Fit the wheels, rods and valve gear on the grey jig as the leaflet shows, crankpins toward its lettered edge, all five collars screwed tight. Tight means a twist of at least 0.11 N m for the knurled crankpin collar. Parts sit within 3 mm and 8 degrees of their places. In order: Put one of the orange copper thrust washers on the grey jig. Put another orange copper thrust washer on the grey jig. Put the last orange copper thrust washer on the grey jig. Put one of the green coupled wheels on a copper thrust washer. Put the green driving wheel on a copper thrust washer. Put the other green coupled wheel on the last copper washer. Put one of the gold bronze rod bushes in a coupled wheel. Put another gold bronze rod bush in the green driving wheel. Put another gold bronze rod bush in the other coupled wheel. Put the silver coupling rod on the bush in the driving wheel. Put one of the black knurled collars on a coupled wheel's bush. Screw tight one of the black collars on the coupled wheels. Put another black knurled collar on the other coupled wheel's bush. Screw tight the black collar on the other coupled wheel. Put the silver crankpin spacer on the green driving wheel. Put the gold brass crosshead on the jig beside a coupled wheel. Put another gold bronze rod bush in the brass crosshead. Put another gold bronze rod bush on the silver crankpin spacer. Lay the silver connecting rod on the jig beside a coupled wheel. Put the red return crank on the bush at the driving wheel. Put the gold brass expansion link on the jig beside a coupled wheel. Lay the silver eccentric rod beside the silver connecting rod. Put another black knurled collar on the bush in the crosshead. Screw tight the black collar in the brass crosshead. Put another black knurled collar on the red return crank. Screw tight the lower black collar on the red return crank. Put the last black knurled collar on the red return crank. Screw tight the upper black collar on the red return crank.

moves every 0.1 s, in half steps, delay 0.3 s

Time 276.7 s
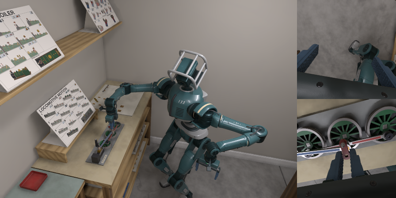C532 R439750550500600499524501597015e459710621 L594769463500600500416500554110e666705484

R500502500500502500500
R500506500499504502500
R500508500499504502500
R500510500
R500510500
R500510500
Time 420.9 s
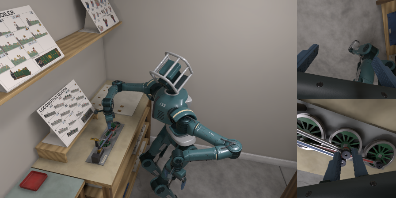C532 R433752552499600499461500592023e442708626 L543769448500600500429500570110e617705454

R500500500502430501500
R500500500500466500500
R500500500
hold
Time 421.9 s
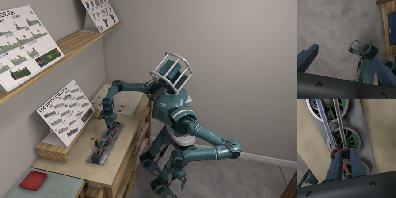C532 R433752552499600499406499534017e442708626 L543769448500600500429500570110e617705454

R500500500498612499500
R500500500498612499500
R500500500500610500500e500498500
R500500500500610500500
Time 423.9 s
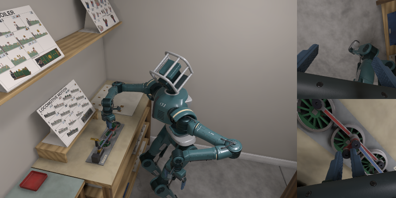C532 R433752552499600499553500415017e442710625 L543769448500600500429500570110e617705454

R500498500500610500500
R500498500500612500500
R500498500500612500500
R500498500500610500500
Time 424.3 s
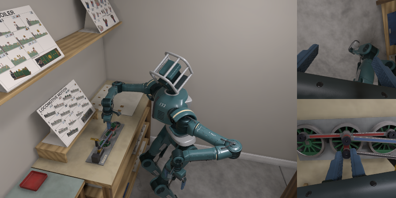C532 R433752552499600499475499403017e442710625 L543769448500600500429500570110e617705454

R500498500500604500514
R500498500500564500506
R500498500500514500500
R502502501502456501500
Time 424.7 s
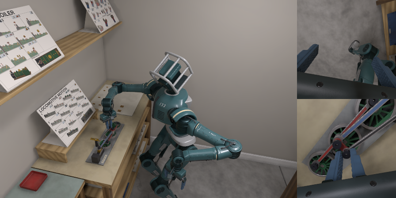C532 R433752552499600499419499442017e442711625 L543769448500600500429500570110e617705454

R500502500502414501500
R500500500500394500500
R500500500500392500500
R500500500500390500500
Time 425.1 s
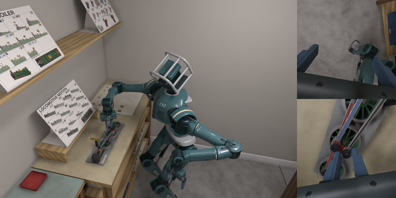C532 R433752552499600499411499455023e442711625 L543769448500600500429500570110e617705454

R500500500500388500500
R500500500500390500500
R500500500500392500500
R500500500500390500500
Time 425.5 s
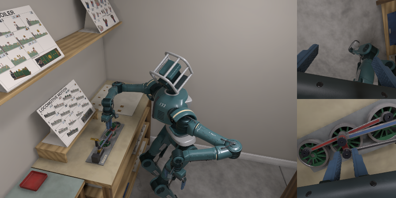C532 R433752552499600499468499405023e442710625 L543769448500600500429500570110e617705454

R500500500500388500500
R500500500502390501500
R500500500502390501500
R500500500500390500500
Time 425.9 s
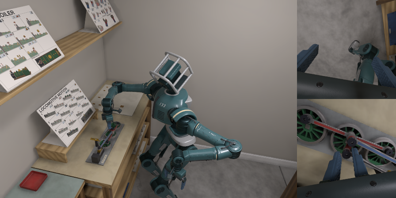C532 R433752552499600499545499411023e442710625 L543769448500600500429500570110e617705454

R500502500500390500500
R499502502500390500500
R500500500500390500500
R500500500500392500500
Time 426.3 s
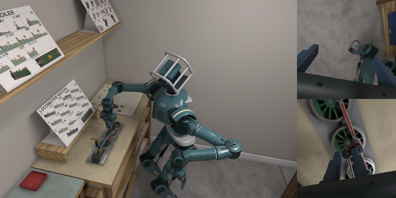C532 R433752551499600499595501470023e442709625 L543769448500600500429500570110e617705454

R500500500500390500500e500492500
R500500500500388500500
R500500500500390500500
R500502500502390501500
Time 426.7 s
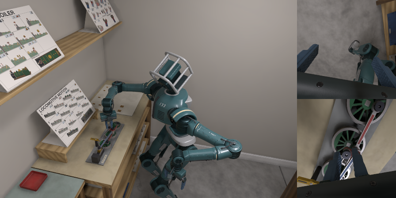C532 R433752552499600499584502555023e442709626 L543769448500600500429500570110e617705454

R500500500502390501500
R500498500500388500500
R500500500500390500500
R500500500500390500500
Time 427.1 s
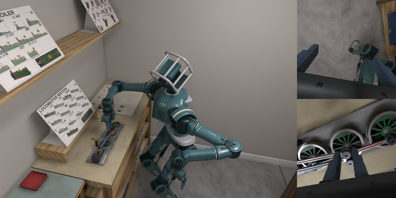C532 R433752552499600499530501595023e442708626 L543769448500600500429500570110e617705454

R500500500502390501500
R500500500502390501500
R500500500502396501484
R500500500500430500500
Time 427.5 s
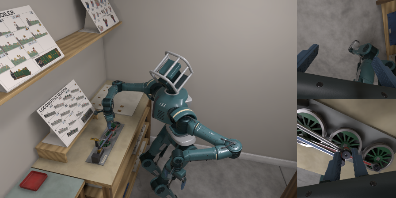C532 R433752552499600499444500583023e442708626 L543769448500600500429500570110e617705454

R500500500500468500500
R500500500500490500500
hold
hold
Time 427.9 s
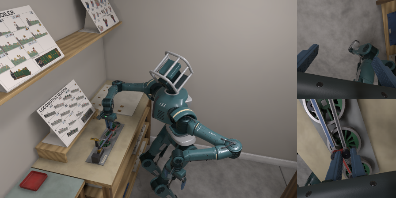C532 R433752552499600499407499536017e442708626 L543769448500600500429500570110e617705454

hold
hold
R500500500500546500500
R500500500500590500500
R500500500498608499500
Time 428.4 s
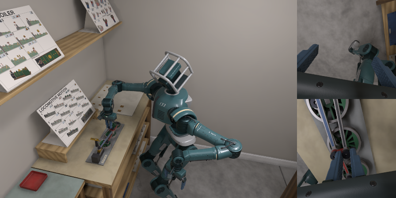C532 R433752552499600499406499534016e442708626 L543769448500600500429500570110e617705454

R500500500498610499500
R500500500498610499500e500498500
R500500500500610500500
R500500500500612500500
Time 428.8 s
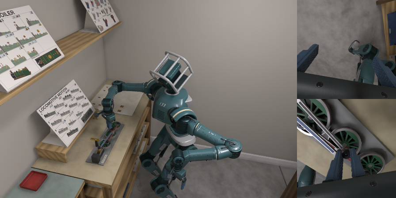C532 R433752552499600499450500587016e442708626 L543769448500600500429500570110e617705454

R500500500500610500500
R500500500498612499500
R500500500498612499500
R500500500500612500500
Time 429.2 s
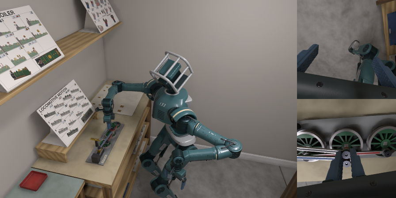C532 R433752552499600500527501596016e442708625 L543769448500600500429500570110e617705454

R500500500500610500500
R499500502499612502500e500498500
R499500502499612502500
R499500502500610500500
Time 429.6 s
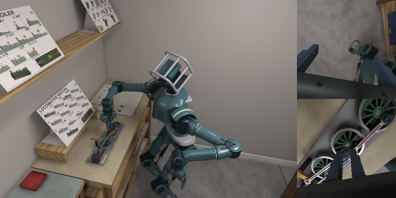C532 R433752551499600499588501548016e442709625 L543769448500600500429500570110e617705454

R499500502500610500500
R500500500500610500500
R500500500500610500500
R500500500500612500500e499494502
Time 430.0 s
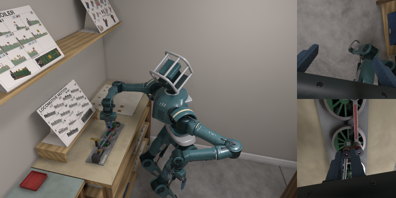C532 R433752552499600499595500470016e443710626 L543769448500600500429500570110e617704454

R499500502500610500500
R499500502500612500500
R500500500500608500500
R502500501500588500500
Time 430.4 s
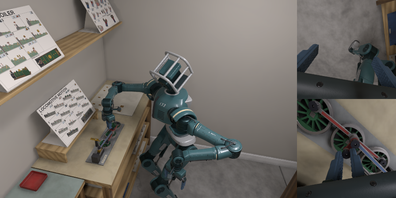C532 R433752552499600499555500416016e442709625 L543769448500600500429500570110e617705454

R502500501500570500500
R502500501500558500500
R500500500500556500500
R500500500500556500500
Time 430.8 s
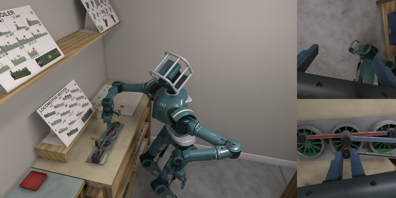C532 R433752552499600499483499402016e442710625 L543769448500600500429500570110e617705454

R500500500500556500500
R500500500500556500500
R500500500500552500500
R500500500500534500500
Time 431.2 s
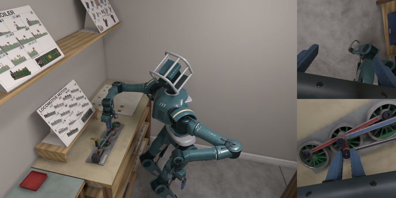C532 R433752552499600499450499414016e443710625 L543769448500600500429500570110e617705454

hold
hold
hold
R500500500500502500515
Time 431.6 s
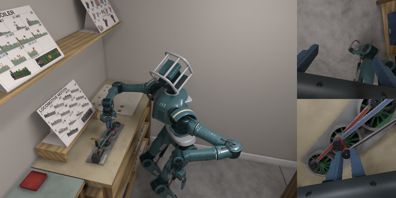C532 R433752552499600499427499432016e443711625 L543769448500600500429500570110e617705454

R500500500500502500508
hold
hold
hold
hold
